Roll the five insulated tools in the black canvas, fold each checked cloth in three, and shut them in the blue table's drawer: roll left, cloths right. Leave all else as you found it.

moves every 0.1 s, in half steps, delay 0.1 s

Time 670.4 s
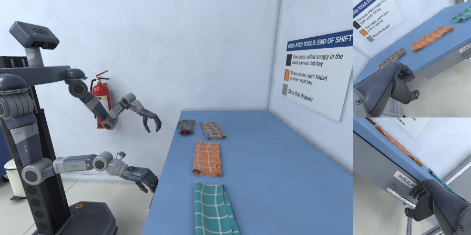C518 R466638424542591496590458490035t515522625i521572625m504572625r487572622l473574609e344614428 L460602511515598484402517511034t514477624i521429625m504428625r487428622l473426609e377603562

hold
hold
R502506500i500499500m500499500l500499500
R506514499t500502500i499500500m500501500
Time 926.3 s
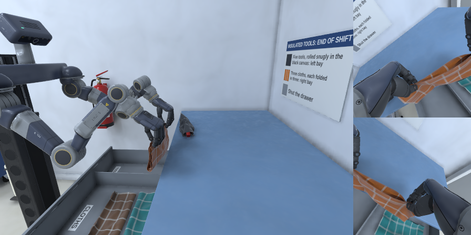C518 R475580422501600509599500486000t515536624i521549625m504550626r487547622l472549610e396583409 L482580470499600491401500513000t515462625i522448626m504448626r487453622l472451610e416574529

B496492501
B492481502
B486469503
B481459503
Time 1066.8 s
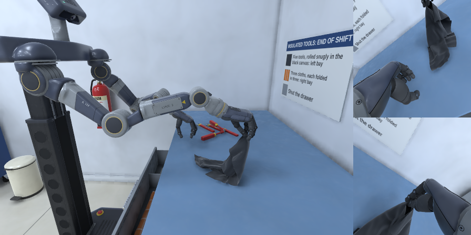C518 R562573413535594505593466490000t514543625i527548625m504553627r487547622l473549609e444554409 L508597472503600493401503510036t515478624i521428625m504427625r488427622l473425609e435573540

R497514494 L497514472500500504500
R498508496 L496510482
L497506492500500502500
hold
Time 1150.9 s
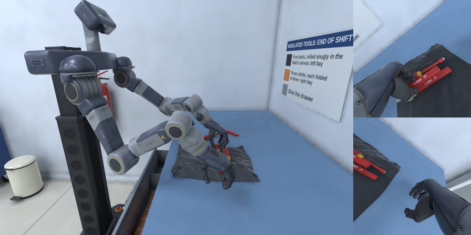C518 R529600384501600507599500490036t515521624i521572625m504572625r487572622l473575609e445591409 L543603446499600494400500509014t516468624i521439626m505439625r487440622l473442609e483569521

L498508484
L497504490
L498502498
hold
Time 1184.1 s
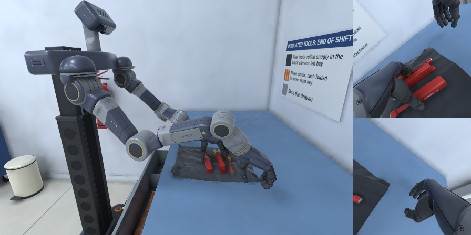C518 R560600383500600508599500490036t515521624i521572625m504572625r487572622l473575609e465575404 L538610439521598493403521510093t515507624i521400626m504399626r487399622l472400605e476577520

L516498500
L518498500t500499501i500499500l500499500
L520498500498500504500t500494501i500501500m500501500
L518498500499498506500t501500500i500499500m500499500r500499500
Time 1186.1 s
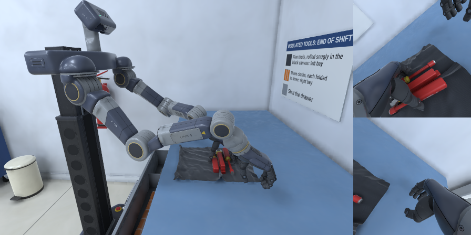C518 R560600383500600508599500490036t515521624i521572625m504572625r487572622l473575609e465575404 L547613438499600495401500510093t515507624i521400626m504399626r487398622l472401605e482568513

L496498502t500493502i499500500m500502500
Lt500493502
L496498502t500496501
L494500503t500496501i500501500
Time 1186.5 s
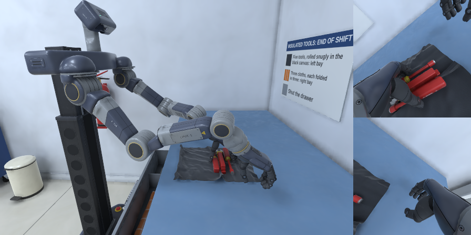C518 R560600383501600508599500490036t515521624i521572625m504572625r487572622l473575609e465575404 L546612438499600495401500510088t515503626i520400626m504400626r487402622l472402606e482568513

L494500503t500498500
L494498503t500498500
L494498503t501500500i500499500
L494498503t500497500i500502501m500502500r500502500l500502501
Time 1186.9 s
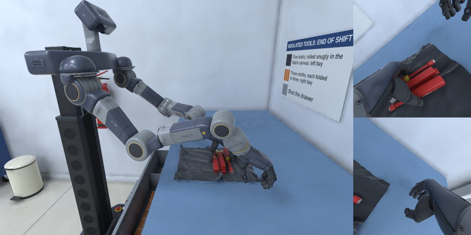C518 R560600383500600508599500490036t515521624i521572625m504572625r487572622l473575609e465575404 L546613438499600495401500510084t515500626i520401626m504400626r487402622l472402606e482569513

L494498503t500498500i500502501
L494498503t500498500
L494498503t500501500r500501500
Lt500499500m500501500r500501500
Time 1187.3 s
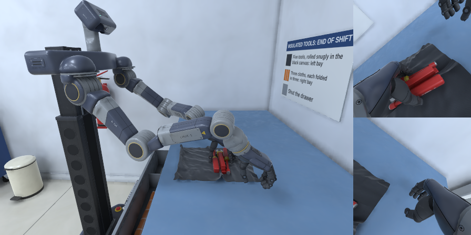C518 R560600383500600508599500490036t515521624i521572625m504572625r487572622l473575609e465575404 L545613438499600495401500510080t515497626i520404627m504402626r487403622l472404606e482569514

L496498502i500499500
Lt500501500r500501500
Lt500499500
L496498502t500499500
Li500501500
hold
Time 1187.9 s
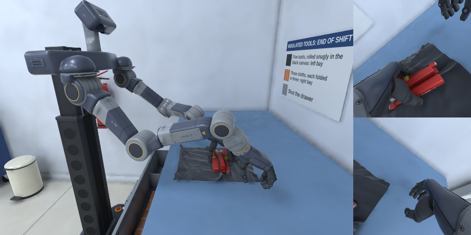C518 R560600383500600508599500490036t515521624i521572625m504572625r487572622l473575609e465575404 L544613438499600495401500510079t515496626i520403627m504403626r487403622l472404606e481569514

Lt500499500m500501500l500501500
hold
Lm500501500
Li500501500
hold
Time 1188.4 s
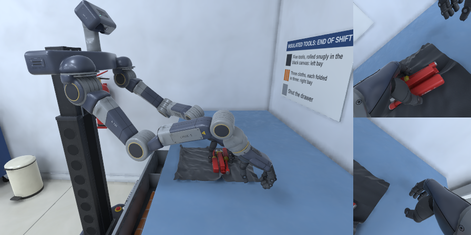C518 R560600383500600508599500490036t515521624i521572625m504572625r487572622l473575609e465575404 L544613438499600495401500510076t515495626i520405627m504404626r487403622l472405607e481569514

Lm500501500l500500501
Lt500499500
hold
hold
Ll500501500
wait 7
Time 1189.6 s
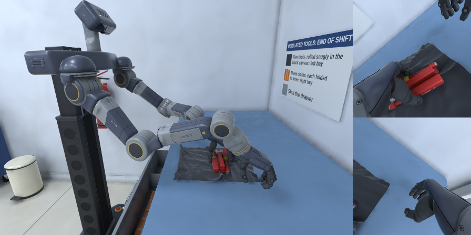C518 R560600383500600508599500490036t515521624i521572625m504572625r487572622l473575609e465575404 L544613438499600495401500510075t515495626i520405627m504405626r487404622l472406607e481569514

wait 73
Lt500494500i500503500m500502500r500501500
Lt500487500i500507501m500504500r500502500
hold
Lt501489499i500505500m500504500r500503500l500501501
Lt501490499i500503499r500503500
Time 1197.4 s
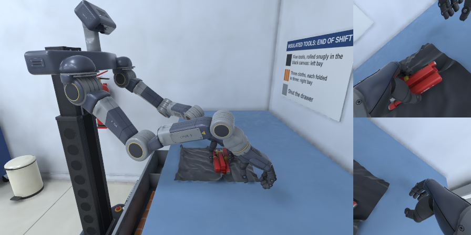C518 R560600383501600508599500490036t515521624i521572625m504572625r487572622l473575609e465575404 L544613438499600495401500510065t515488626i520411628m504406626r487404622l472406607e481569514

Li500503499m500505500l500502501
Lt500489498i500505499m500506499l500501500
Lt499512499i501496499m500501500r501504500l501500500
L498498500t499516498i501492499m500497500r501502500l501499499
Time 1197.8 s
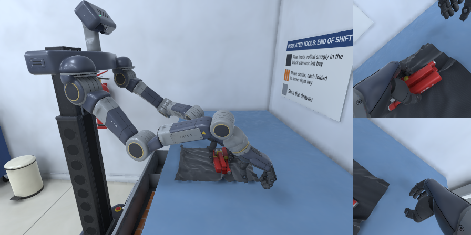C518 R560600383500600508599500490036t515521624i521572625m504572625r487572622l473575609e465575404 L544613438499600495401500510062t516488625i520413626m504408625r487404621l472406607e481569514

L498496500t500517498i501491499l500498499
L496492502t500509499i500494499m500495500r500497500l499496498
L496488502t500502500i500498500
L498486502t500501501i500497500m500496500r500495500l499494497
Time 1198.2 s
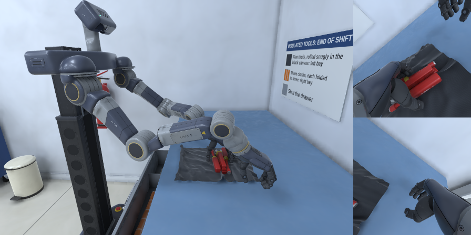C518 R560600383500600508599500490036t515521624i521572625m504572625r487572622l473575609e465575404 L544612438499600495401500510087t515505624i521403625m504404625r488404621l473406607e482569514

L500484502
L500474502i500499500m500499500r500499500
L500458502t500499500
L502454502i500502501r500501500l499497499
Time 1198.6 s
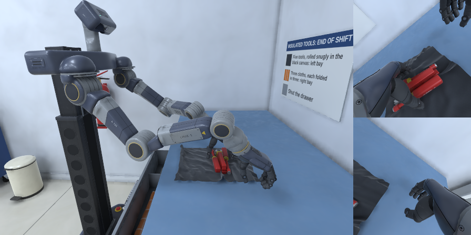C518 R560600383500600508599500490036t515521624i521572625m504572625r487572622l473575609e465575404 L545607438500600495401500510090t515506625i521401625m504401625r488401621l473405607e482568514

L506462501t500493501i500505501m500502500r500501500
R498498504502500500500t500503500 L509476505498500500500t500498500i500502500m500499500r500504500l499500500
R501498508t501507499i500497500m500499500 L511488511t500495501i500502500m500501500
R503498514t500502500i500499500m499500500l500499500 L518496518498500500500t500501499i500500499m500503500r500503500l500502501
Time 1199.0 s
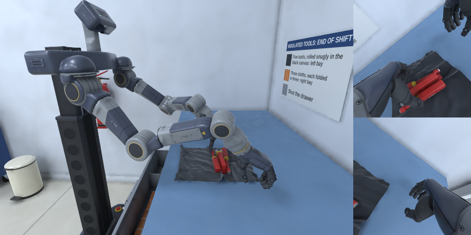C518 R560600383500600509599500490035t515523624i521572625m504572625r487572622l473575609e465575404 L546600438499600494401500510084t515502625i521404626m504401625r488403621l472403606e484565513

R504500520t500505500i500497500m500498500 L522498524498500500500t500499499i500503500m500505500r500503500
R506500523502500500500t500499500i499500500m500500501r500499500 L525500530496500500500i500504500m500505500r500505500l501502501e508494517
R509500527t500497500i500501500m500499500 L529500533t500496500i500505500m500505500l500504501
R509500529t500497501i500501500m500499500r500499500l500499500 L532500537498500500500t500495500m500505500r500506500l500504502
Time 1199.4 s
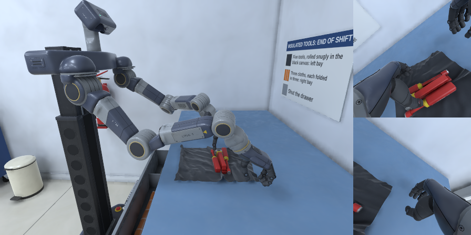C518 R562600387501599510599501490030t515526624i521570625m504571625r487572622l473574609e466574405 L552600444499600492401500510078t515500624i521408626m504407625r488408621l472406607e485565516

R509502533 L534498541498500502500t500495500i500504500m500505500l500504501
R511502535t500501500r500499500l500499500 L534498541496500502500t500496500i500505500m500505500r500505500l500506501
R511502535502500502500t500507499i500496500m500498500l500499500 L534500541t500496500m500505500
R512502535t500502500i500501500m500499500r500499500l500499500 L536500537t500495500i500504500m500505500r500505500l500505500
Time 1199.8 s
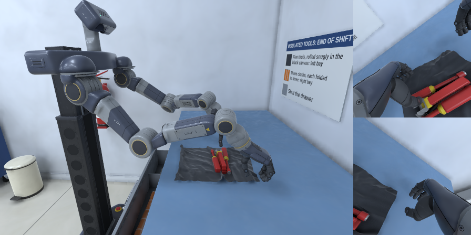C518 R565601395500599510600501490031t515524624i521570625m504570625r487571622l473573609e467574408 L560600452498600491401498510066t515494624i521414626m504413625r488414621l472413609e486564520

R511504535t500505499i500499500m500499500 L536498535498500500500i500505500m500505500
R512504535t500498500r500499500l500499500 L531498529496500500500t500496500i500505500m500505500r500505500l500505500
R509504531502500500500 L528500523t500496500i500505500m500505500r500504500l500503500
R509504529t500499500r500499500l500498500 L526502520t500496500i500505500m500505500r500505500l500505500
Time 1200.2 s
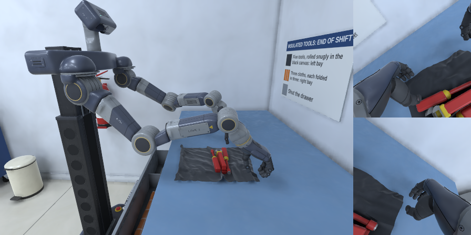C518 R568602402499599511599502490027t515527624i521569625m504569625r487570622l473572609e468573411 L568601458497599489401498510055t515489624i521420626m504420626r488420621l472419609e487562523

R507504525t500505500i500498500m500499500 L521502512498500498500t500496500i500505500m500504500r500504500
R506508523t500501500i500499500r500499500 L519506506t500496500i500505500m500505500r500505500l500505500
R506512523t500506499i500497500m500497500 L519512506t500496500i500504500m500504500r500504500
R506514523t500497500i500499500m500499500r500499500l500499500 L517518504t500495500i500505500m500505500r500505500l500505500
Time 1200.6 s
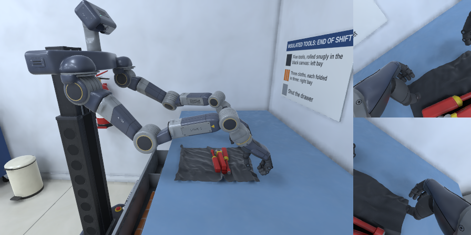C518 R570604407499599512599502490024t515529624i521567625m504568625r487569622l473570609e469572413 L573602461497599488401499510043t515484624i521426626m504426626r488426621l472424609e488560522

R506516523t500497501 L517522504t500495500i500504500m500504500r500504500
R506516522r500499500 L515522505t500495500i500505500m500505500r500505500l500504500
R504516518 L510520503t500495500r500503500l500503500
R501512512m500499500 L506516501t500495500i500503500m500503500r500502500l500503500
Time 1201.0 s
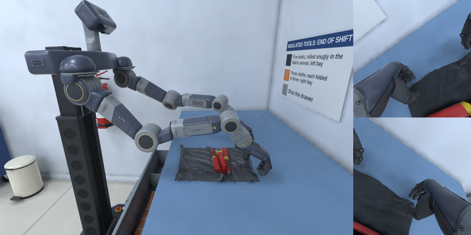C518 R572608412499599512599502490025t515527625i521566625m504567625r487568622l473569609e470572415 L577607461497599488401498511032t515478624i521432626m504432626r488431621l472429609e489559519

R499508508 L504510502t500495500r500501500
R499504506 L500506500t500495499i500503499m500502499
L498502500t500498500i500501500m499500500
L498498502500500500500i500499500
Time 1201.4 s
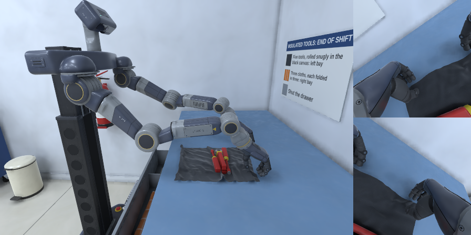C518 R572610414499599512599502490025t515527625i521566625m504566625r487567622l473569609e470572416 L578610461497599488401499510023t515472624i521435625m504434625r488433621l472431609e489558517

Lm500499500
hold
R498502500 L496504500
R500510500 L496512500
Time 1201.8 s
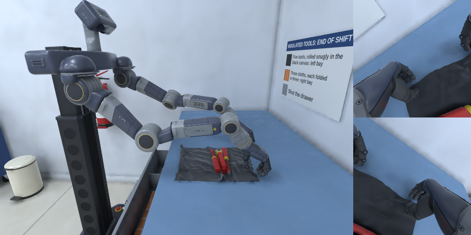C518 R572610414499599512599502490025t515527625i521566625m504566625r487567622l473569609e470572416 L579610461497599488401498510024t515473624i521433625m504434625r488433621l472431609e489558517

R500518502 L496520502
R500520502 L496520502
R500514500 L496514502
R498504500 L496506502
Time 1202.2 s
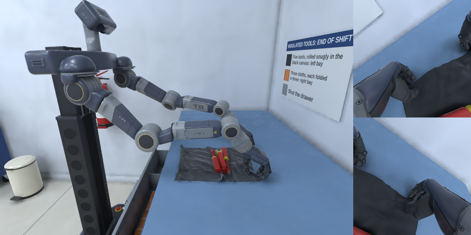C518 R573614414499599512599502490024t515527625i521566625m504566625r487567622l473569609e470572416 L579614461497599488401499510024t515473624i521433625m504434625r488433621l472431609e488558516

Rm500501501
Rm500502501 Lm500500501
hold
Rt500506500i500496501m500496501r500495500l500495500 Lt500495500i500505500m500504501r500504500l500505500
R494502501 L492504503
R492504501t500506500i500494500m500495500r500495500l500495500 Lt500495500i500505500m500504500r500504500l500505500
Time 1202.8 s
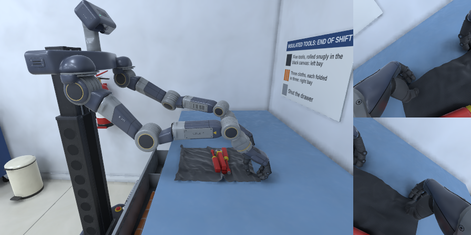C518 R573614414500599512599501490022t515528625i521566626m504565625r487566622l473568609e470572416 L579614461498599488401499511022t515471625i521435625m504435625r488434621l472433609e488558515

R492504501t500505500i500492500m500495500r500495500l500495500 L490504503t500495500i500505500m500505500r500504500l500505500
R492504501t500505500m500495500r500495500l500495500 L490504503t500495500i500505500r500504500l500505500
R490502503t500505499i500493499m500496500r500494500l500495500 L490504503t500495500i500505500m500504501r500505500l500505500
R490502503t500505500i500492499m500496501r500494500l500495500 L490504503t500495500i500505500m500503501r500505500l500505500
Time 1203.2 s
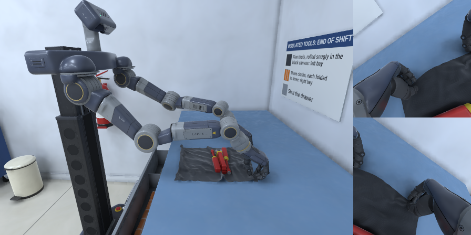C518 R572614414500599512599501490007t515535625i521557626m504558625r487559622l473561609e469573416 L578614461498599488401499510009t515465625i521441626m504441625r488440621l472440609e488560516

R492502501t500505500m500496501r500494500l500495500 L490504503t500495500i500506500m500504501r500505500l500505500
Ri500494499m500496500r500494500l500495500 Lt500495500i500506500m500504501r500505500l500505500
R494504501t500507499m500495500r500494500l500495500 L494504503t499494500i500507499m500504501r500505500l500505500
Rt500508499m500495500l500495500 Lt499494499i500506498m500505500r500505500l500505500
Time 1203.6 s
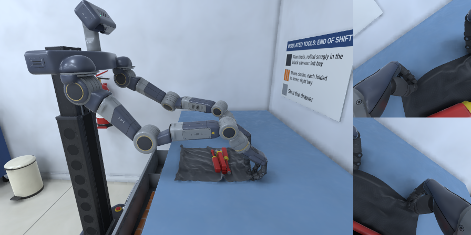C518 R571614414500599512599501490000t515538625i521552626m504553625r487551622l473555609e468574416 L577614461498599488401499511000t516460625i521447626m504446625r488446622l472446609e488561517

Rt500503499i500497499m500496500l500496500 Lt500494499m500505500r500505500
Rt500508497i499494498m500499499 Lt500495499i499503499m500500499r500504500
Rt501517494i499490496m500497498 Lt501489496i499506498m500501499
Rt502525491i498487495m500496498 Lt502479493i498512496m500505498
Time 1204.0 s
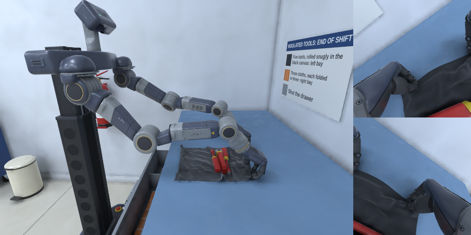C518 R571614414500599512599501490000t515538626i522551626m504549625r487547622l473549609e468574416 L577614461498599488401499511000t515459626i522449626m504450626r488452622l472451609e488560517

Rt502526490i498487495m500495498 Lt503475491i498515494m500507498
Lt503477491
R494498501 L494500503t504477491
R490492501 L490492503m501505498
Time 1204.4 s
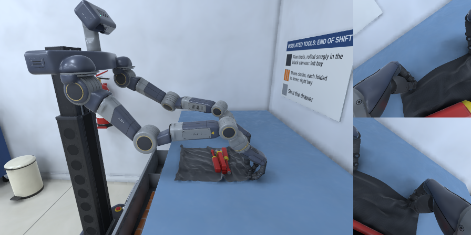C518 R571614414500599512599501490000t513541625i521547624m503550625r487547622l473549609e468574416 L577614461498599488401499511000t513455625i520450626m504452625r488453622l472451609e488561517

R490484501m501494497 L486484503
R490476501 L486478503
R488476501t504520492i499491496m501495497 L488476503t504480492i500513494e505494512
R488478501t503514495i499494498m501496498 L488478501t503486495i501510496m500503498
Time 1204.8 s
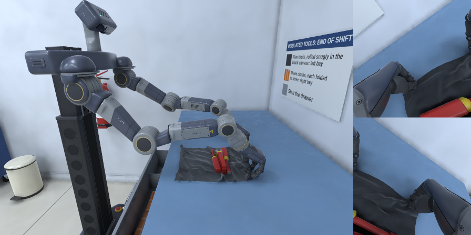C518 R570611414499599512599502490000t513541625i521547624m503550625r487547622l473549609e467575416 L575611462497599488401499510000t513456625i519449626m504451625r488453622l472451609e487562520

R490484501t503512496i499496498m501497498 L492484503t503484495i500512496m500504498
L494492501t503482494i499513495
Lt503480492i498514494m501505497
Lt504478491i499514494
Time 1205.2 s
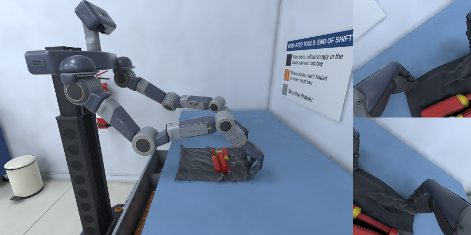C518 R568608414499599512599502490000t513541625i521546624m504551625r487547622l473549609e467576416 L573608462497599488401499510000t513456625i521450626m504451625r488453622l472451609e488562522

R498498502 Lt502499499i500502499m500498500r500498500l500499500
Lt501502500i499500500m500499500r500496500l501496500
Lt500503499i498500500m500499500
L498498500t500500499
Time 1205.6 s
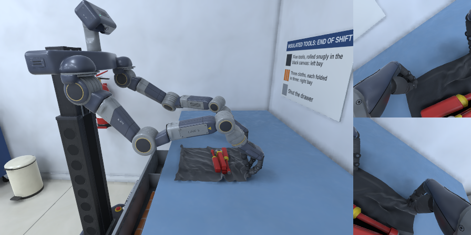C518 R568608414499599512599502490000t513541625i521546624m504551625r487547622l473549609e467576416 L573608462497599488401498510000t514456625i522448626m504450625r488451622l472450609e488562522

Lt500498499i500502499
Lt501496499i500503499m500501500
hold
hold
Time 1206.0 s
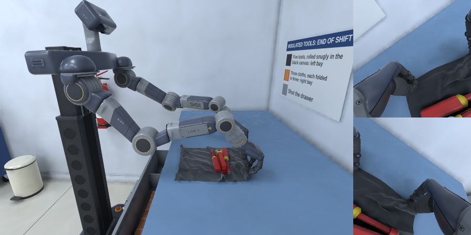C518 R568608414499599512599502490000t513541625i521546624m504551625r487547622l473549609e467576416 L573608462497599488401498510000t514457624i522448626m504450625r488449622l473447609e488562522

Lt501497499
Li499502499
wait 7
Li500502499
hold
hold
hold
hold
hold
hold
Lt501497498
hold
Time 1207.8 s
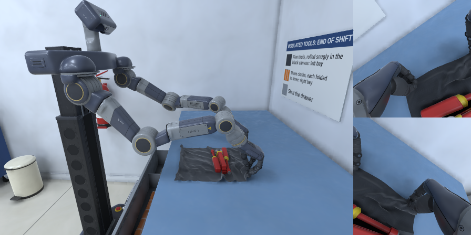C518 R568608414499599512599502490000t513541625i521546624m504551625r487547622l473549609e467576416 L573608462497599488401498510000t514457624i522448626m504450625r488449622l473447609e488562522

Lt501496498
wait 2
Rm500496499
R496498500t503508497i500499499m500498499r500502500l499502500 L498498500t500499500i500501500m500499500r500498500l499498500
Rt503503499i500504501m500501500r500505500l499505500 Lt500504500i500497500m500496500r500496500l499496500
R494498501t502495500i500508501m500508500r500512501l499509500 L498498500t500509501i500491501m500491500r500492500l499492500
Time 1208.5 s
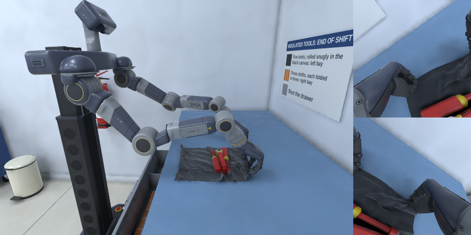C518 R568608414499599512599502490000t513540625i521546624m504551626r487549622l472550609e467576416 L574608462497599488401498510000t514458624i522448626m504449625r488448622l472446609e488562522

Rt503499500i500508502m500503500r500505500l500505500 Lt500506500i500495500m500495500r500496500l500496500
R494498503t503492499i499509498m500508499r501507499l500507500 Lt500508500i500492500m500492500r500493500l500493500
Rt501497500i500506500m500502500r500502499l500504500 L498500500t501504500i500497499m500496500r500496500l501496500
Rt500493500i500509500m500506500r500507500l500507500 Lt501507500i500493500m500493500r500493500l500493500
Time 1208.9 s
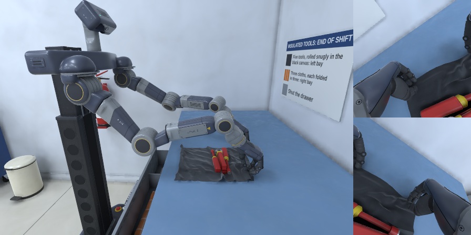C518 R567608414499599512599502490007t515536624i521556624m504559625r488558621l472559609e466577416 L574608462497599488401498510012t514467624i522440626m504440625r488440622l472438609e488561522

R496500500m500504500l500506500 L498500502t501504501i499496500
Rr500504500 Ll500497500
hold
hold
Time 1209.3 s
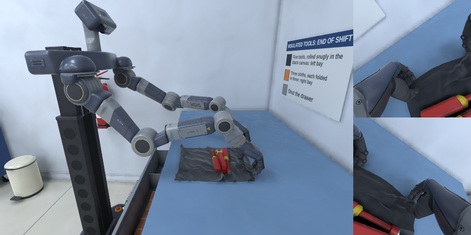C518 R567608414499599512599502490018t515530625i521563625m504563625r487564621l472566609e466577416 L574609462497599488401498510022t515472625i521435625m504435625r488435622l472433609e488561522

Rt500497500i500502500m500503500r500503500l500502500 Lt500502500i500497500m500497500r500497500l500497500
hold
Rt500498500i500502500m500502500 L498500500m500498500
Rl500501500
Ri500501500l500501500 Lt500502500m500499500r500499500l500499500
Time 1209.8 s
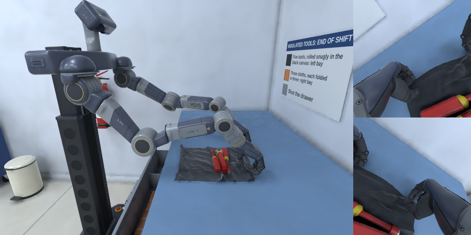C518 R567608414499599512599502490023t515528625i521565625m504566625r487566622l472568609e466577416 L574609462497599488401498510026t515473625i521432626m504432625r488432622l472430609e488561521

R496500500t500499500 L496500500
R496504500 L496504502
R498512500 L498510502
R498518502 L498516502
R498518502 L496518500
